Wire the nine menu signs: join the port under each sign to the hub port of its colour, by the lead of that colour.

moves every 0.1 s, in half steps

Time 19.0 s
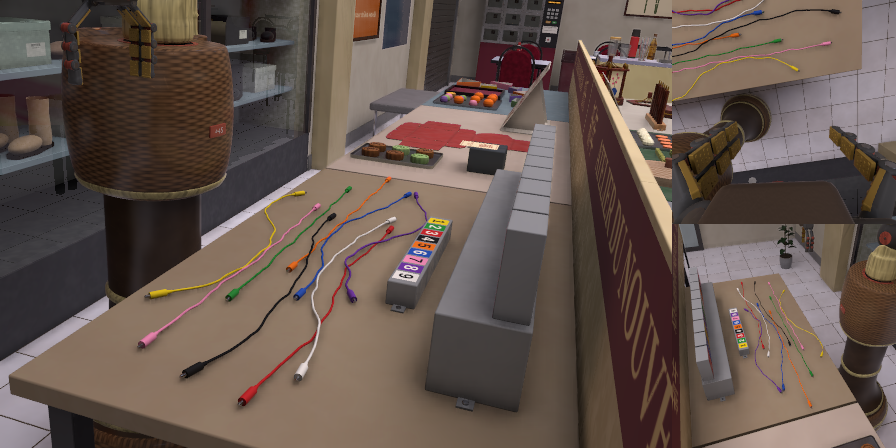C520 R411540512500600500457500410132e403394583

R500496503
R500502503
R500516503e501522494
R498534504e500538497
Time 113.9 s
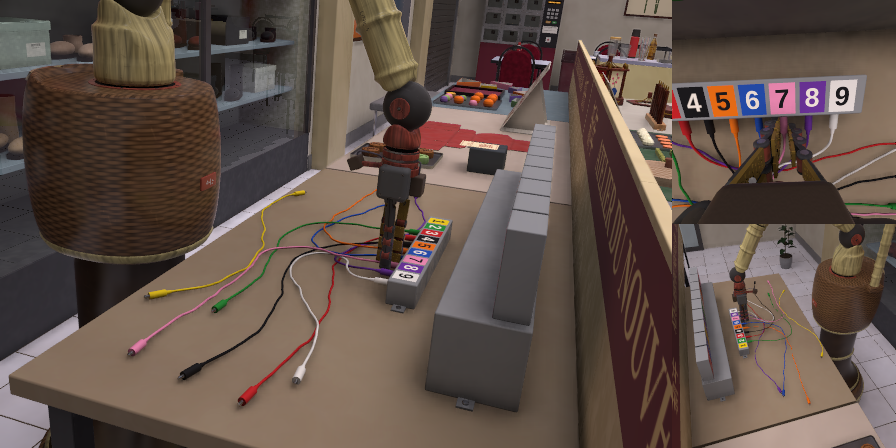C520 R530613522497600501468500405010e481455545

hold
hold
R518492494
R506494498
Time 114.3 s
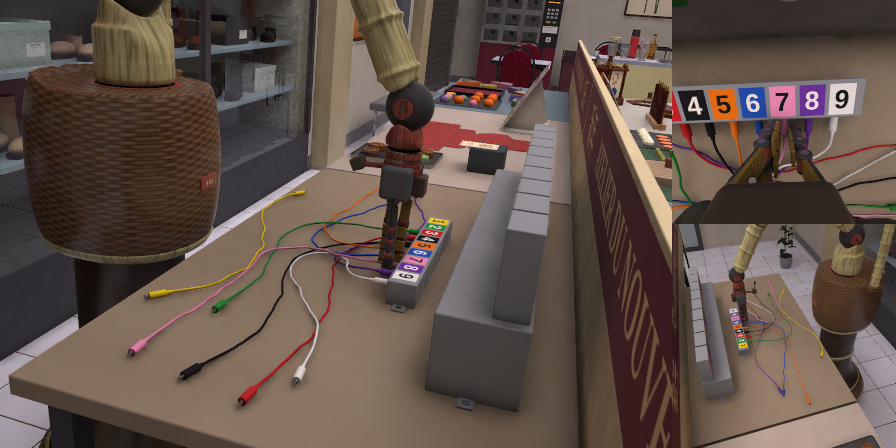C520 R530613522497600501468500405010e482456545

R498496501
R492496503
R492496503
hold
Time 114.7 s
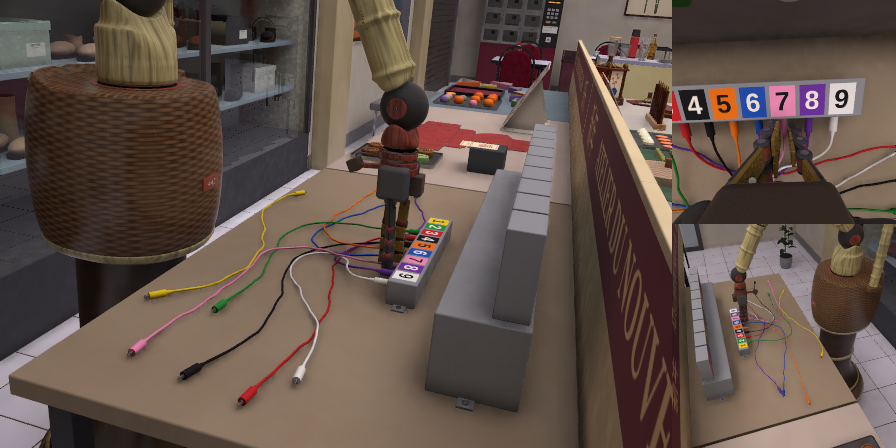C520 R530613522500600500469500405010e480454545

hold
R492494503502500499515
hold
hold
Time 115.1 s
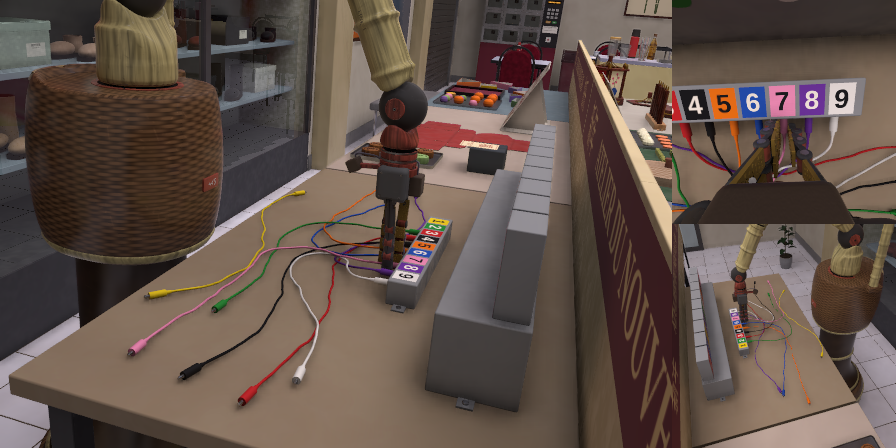C520 R530613522501600500468500405010e480454545

hold
hold
hold
hold
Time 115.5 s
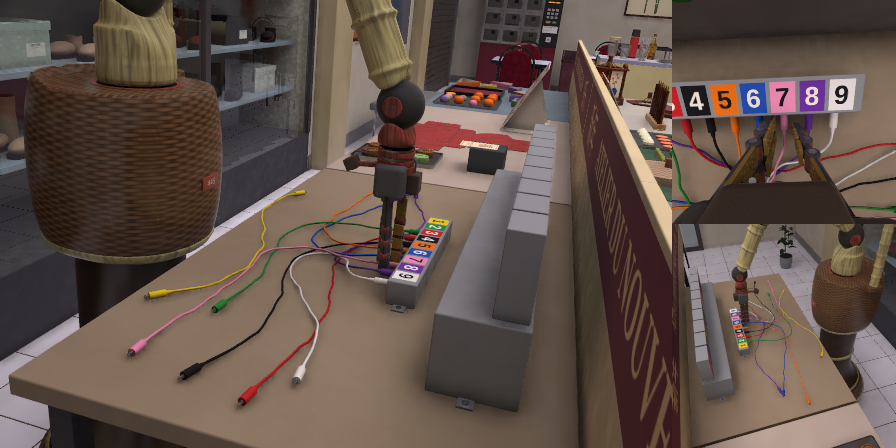C520 R529613522501600500469500405025e479453545

hold
R497496500
R496490501
R492474503
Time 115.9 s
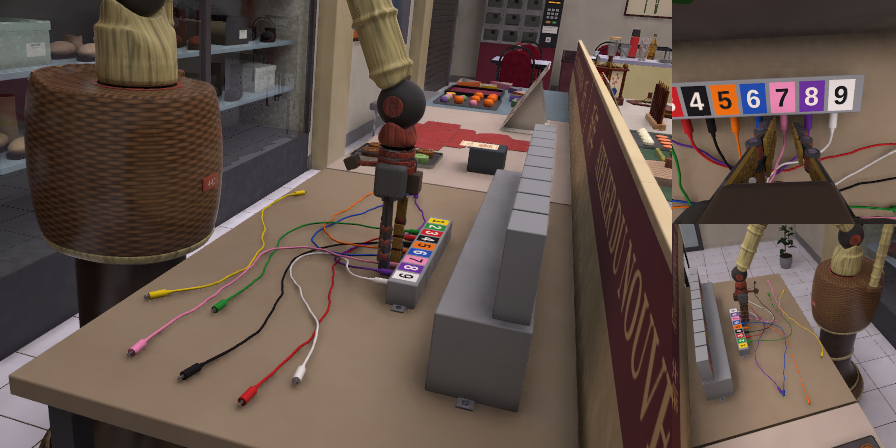C520 R529612522500600500469500405025e479453545

R488452504
R480442517500496500500
R470444541500490500500
R463460571500482500500
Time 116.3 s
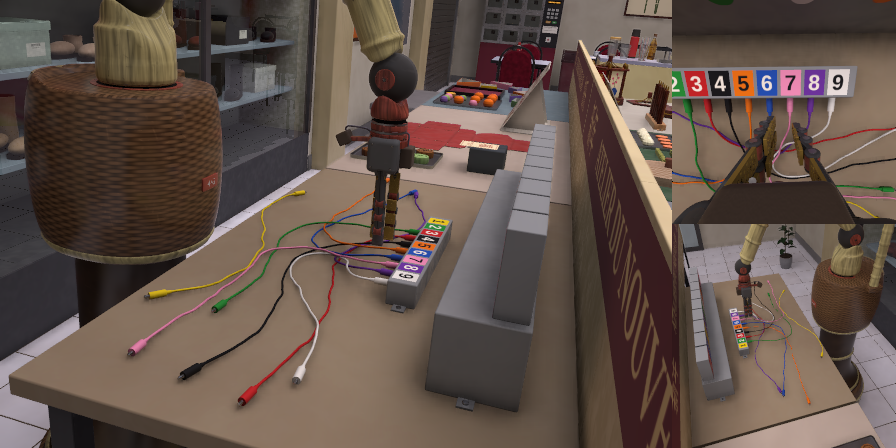C520 R525601528501600500473500404025e474443549

R456478596500474503500
R450494615500470503500
R448498626501468502500
R445496629502466499500
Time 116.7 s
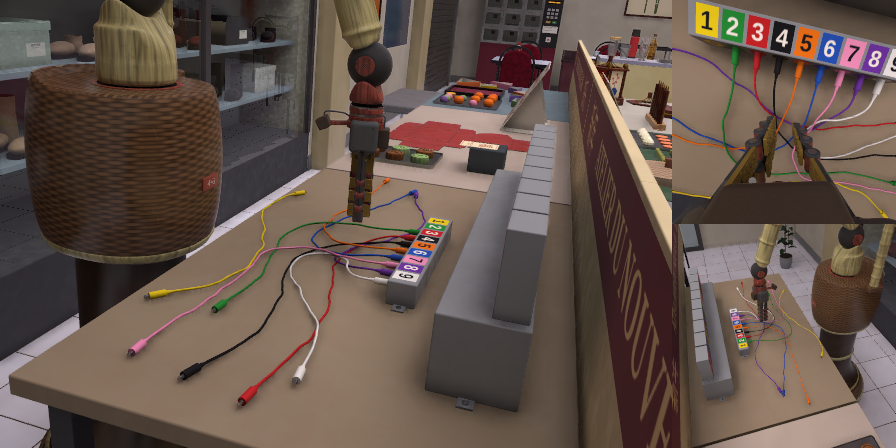C520 R515600553500600499495499400025e471436563

R443496627502466499500
R443498627503466500500
R445498629501466502500
R445498629501466502500
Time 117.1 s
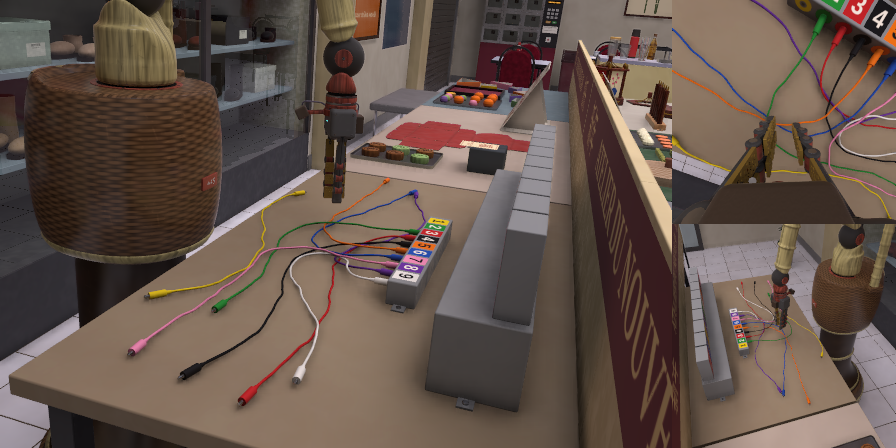C520 R503600580500600499520499402025e468432580

R445496629503466500500
R443496627503466500500
R443496627503468500500
R445496629503468500500
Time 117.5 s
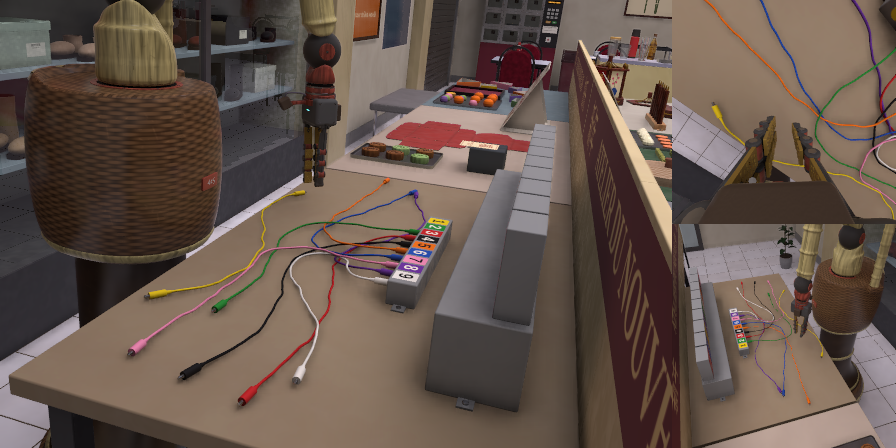C520 R492599607501600499543499410025e462430598

R445496629503466500500
R449502621504468502500
R453512610504472502500
R465526585503478500500
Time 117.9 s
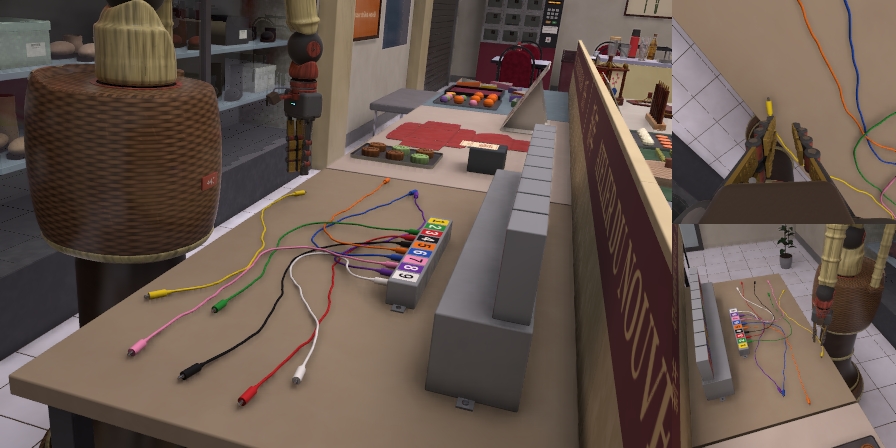C520 R481601632500600499562499422025e456431616

R477542551503486500500
R489544523
R497528507
R501510502
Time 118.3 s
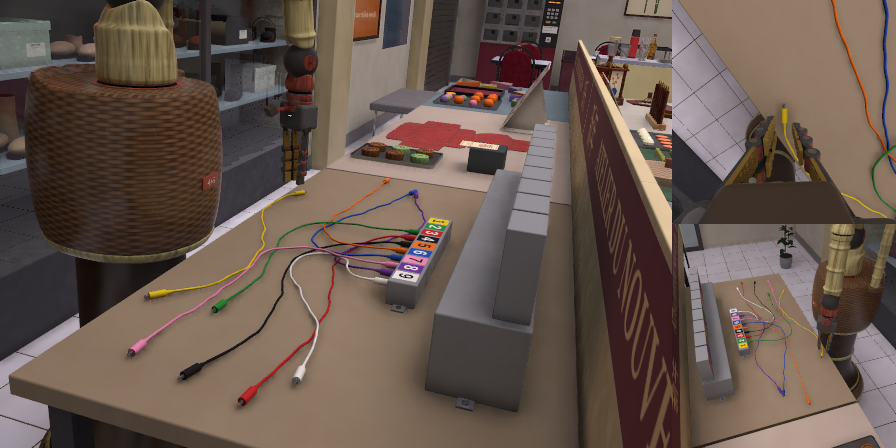C520 R480609637500600500566500425025e459438623

hold
hold
hold
hold
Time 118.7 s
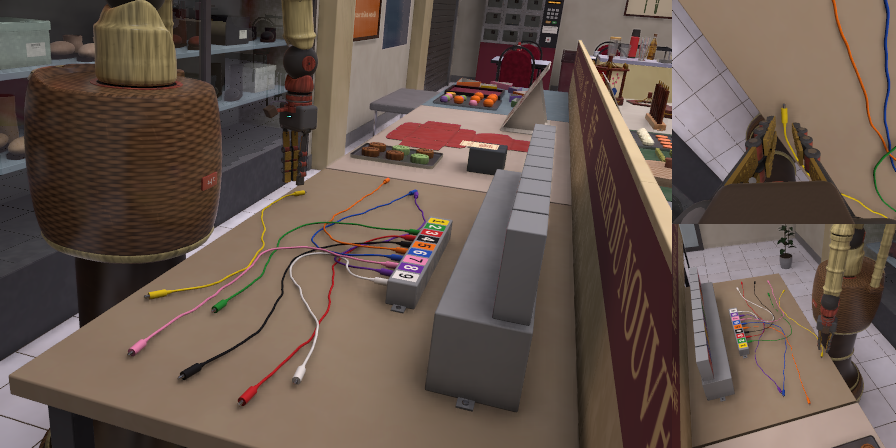C520 R480609637500600500566500424025e459438623

R500504500500500500493
R500512500
R500528500500502500500
R501536502
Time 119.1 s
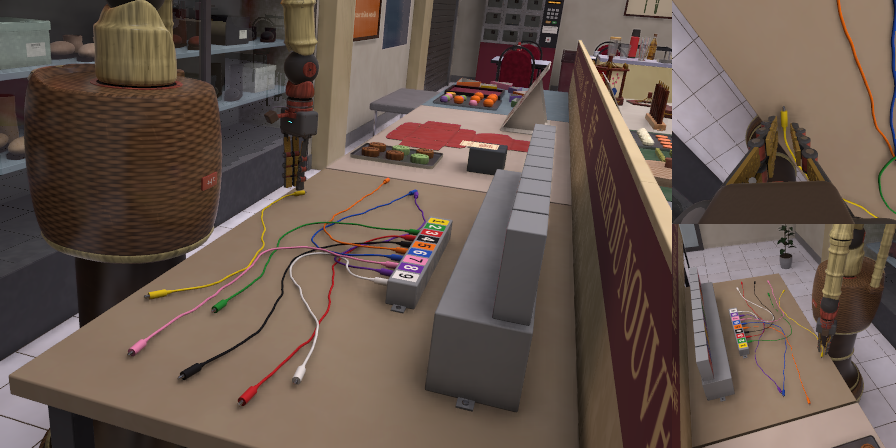C520 R480614637500600500565500424018e461441625

R500532500
R500518500
hold
R496498498
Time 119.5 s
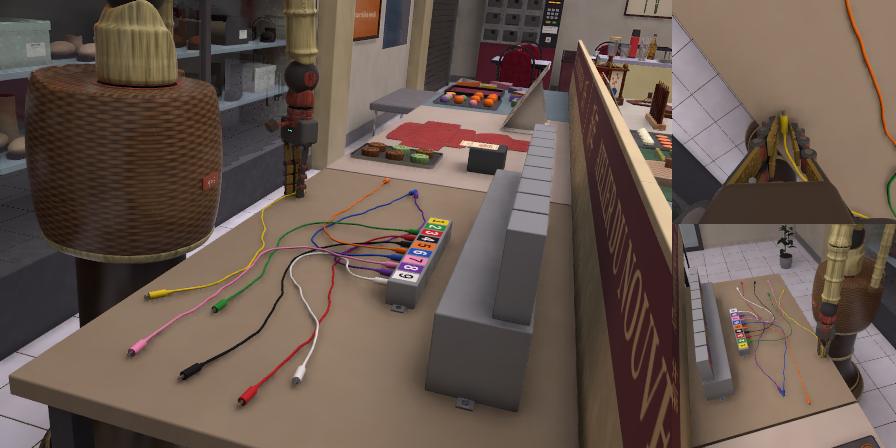C520 R480618637500600500565500424018e463446626

hold
R497498500500500500481
hold
R500498500
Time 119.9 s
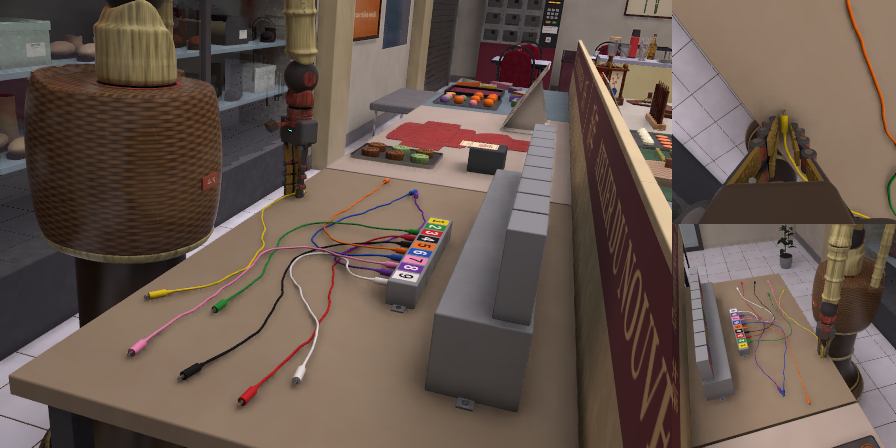C520 R480618637500600500565500424018e463446626

hold
hold
hold
hold
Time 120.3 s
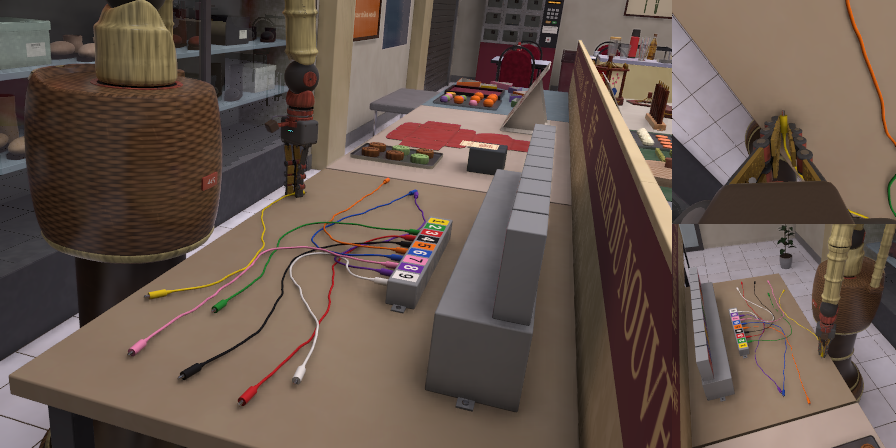C520 R481618637500600500565500424010e464446626

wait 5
R496498498
hold
hold
R499494496500502500500
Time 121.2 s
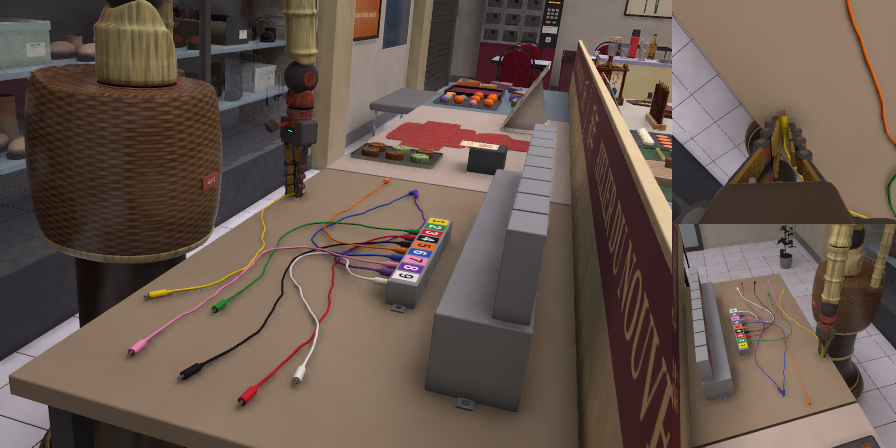C520 R480618637500600500565500424010e464446626

R503486493
R511468487502506499500
R521448478502512499500
R538430460500520500500
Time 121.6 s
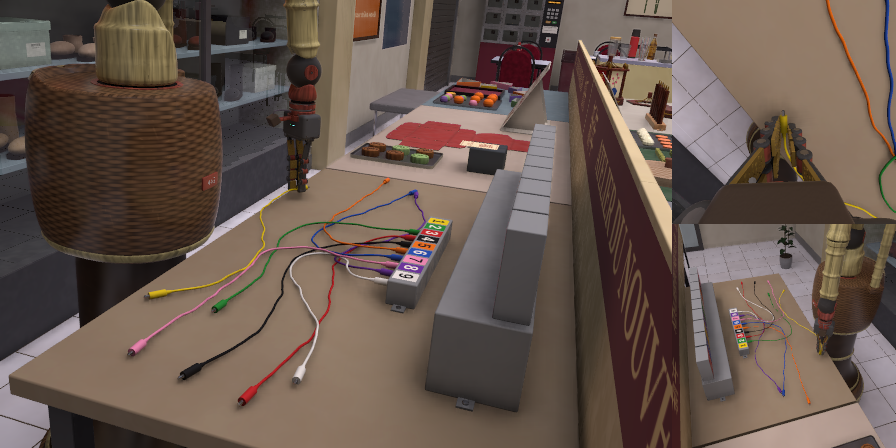C520 R483612635500600501561500421010e462441622

R555426443498528501500
R575448426498536501500
R589476414498542501500
R597492408497548500500
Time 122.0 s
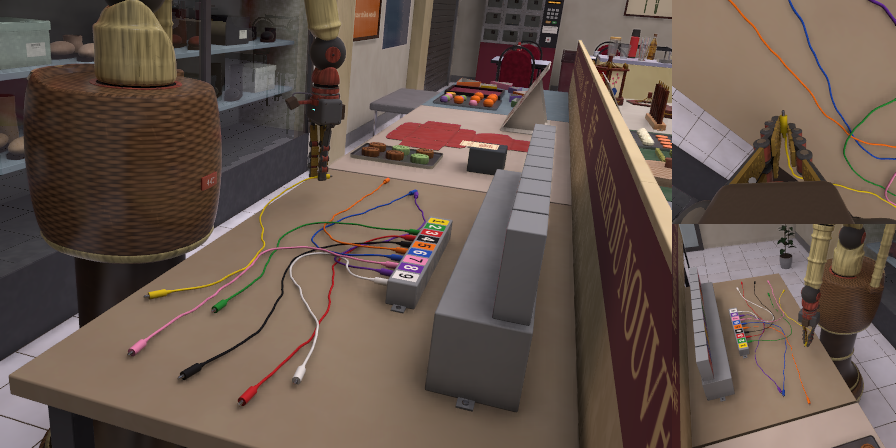C520 R498602620499600501540501408010e465434607

R600496406499550498500
R599498404499550498500
R596498401497548500500
R598496403496548498500
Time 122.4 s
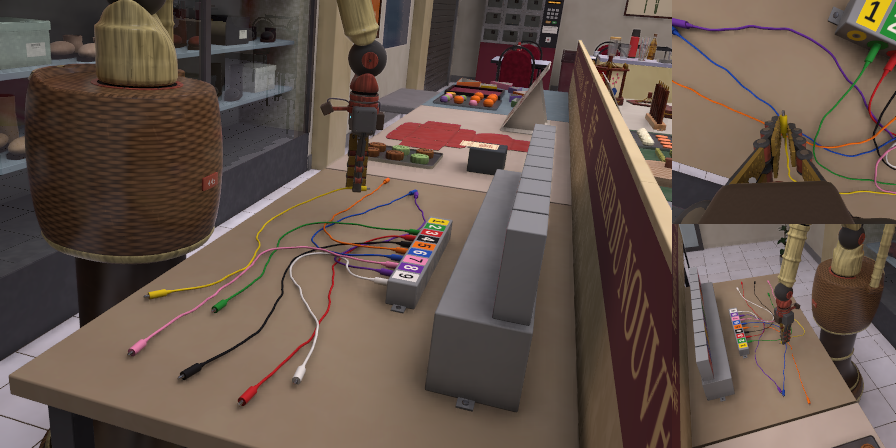C520 R519602600499600501505501400010e474438594

R595500407498548497500
R590512416499544498500
R579528428499536498500
R557544452499522498500
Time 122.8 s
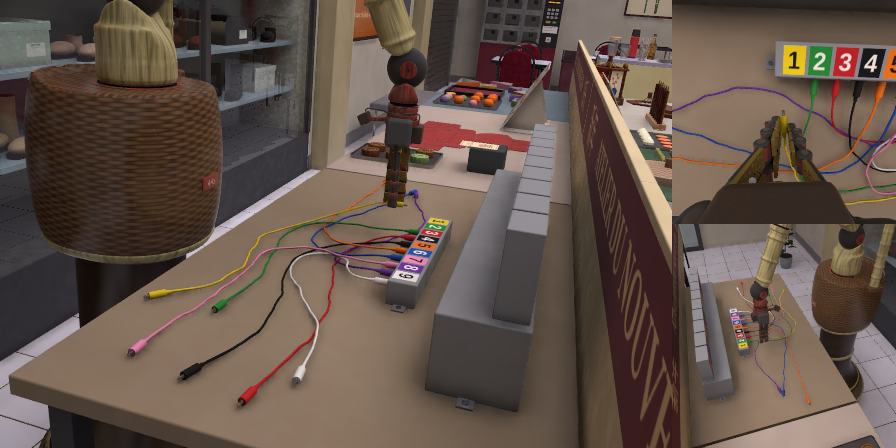C520 R538605583499600501474501404010e483445583

R533550474498510497500
R515536489498504497500
R505518496499502498500
hold
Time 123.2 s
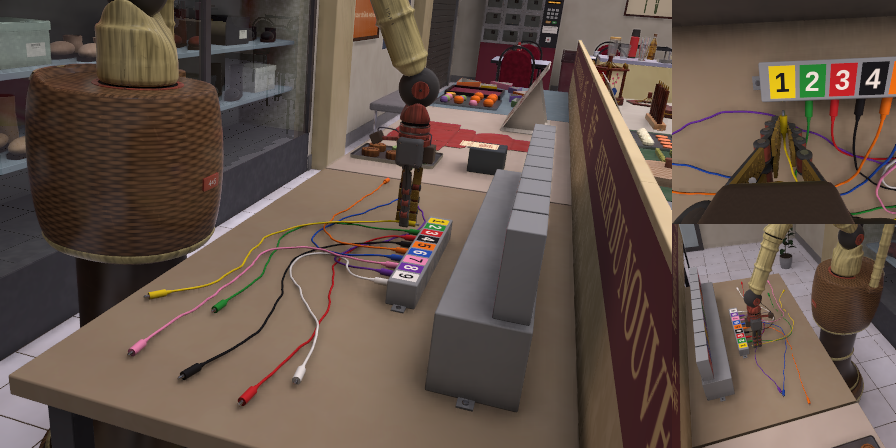C520 R543613579500600500469500405010e488453581

hold
hold
R503498498
R508498497
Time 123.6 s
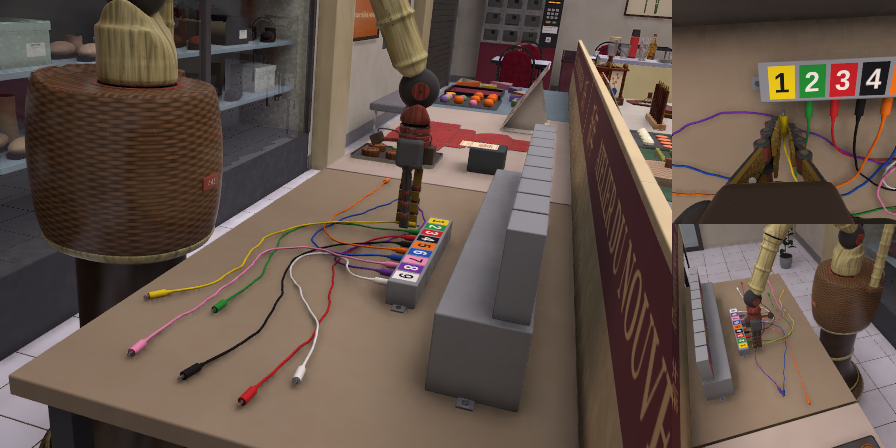C520 R544613579500600500469500405010e488454581

R509498496
R511498495
R511496495
R511496495
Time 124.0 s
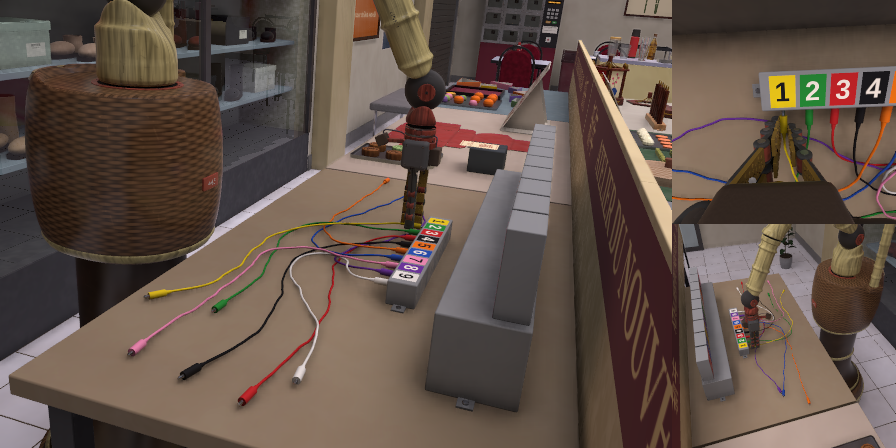C520 R546613578500600500469500405010e489455580

R511496495
R514494492
R520492493
R527490490
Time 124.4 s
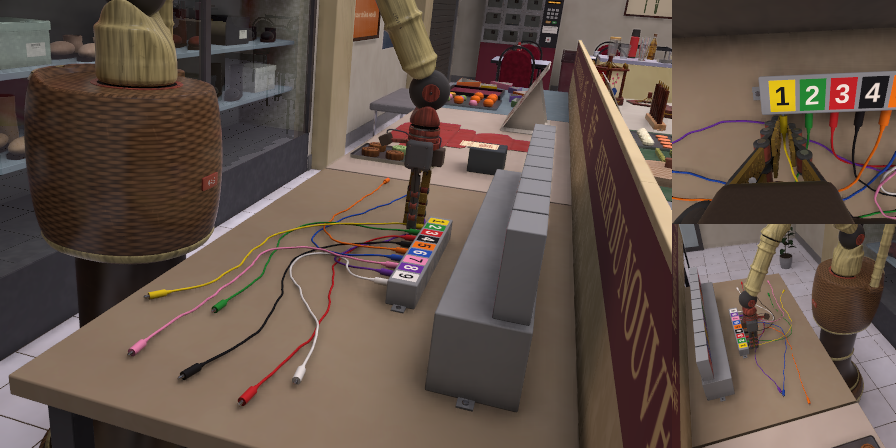C520 R547613578498600501469500405010e490456580

R533490488
R536488489
R536488489
R529490492
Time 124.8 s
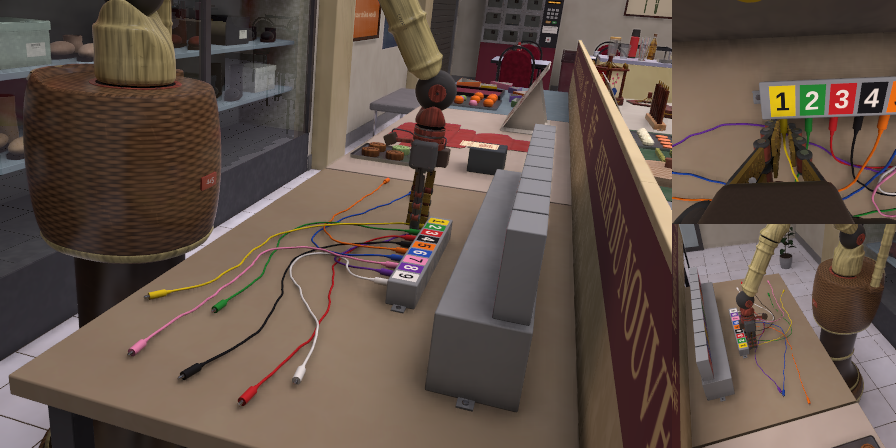C520 R549613577496600501469500405010e492458579

R518492494
R506494498
R497496500
R491496501
